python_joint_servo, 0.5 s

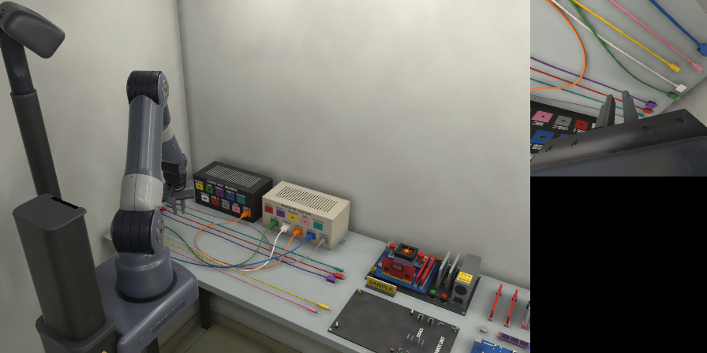R joints -28 40 106 12 19 -29, 433 214 883, 19 18 -97, -71 70 -1, 16. Torso joints 543. Base. Camera -652 -841 1825, 74 47 -48, 54 -84 -1
arm.servo_j([-0.483, 0.703, 1.854, 0.215, 0.340, -0.505])
arm.gripper.move(0.016)
torso.move(0.543)
base.move(0.000, 0.000, 0.000)

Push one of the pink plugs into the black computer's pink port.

arm.servo_j([-0.727, 0.707, 1.847, 0.298, 0.368, -0.709])
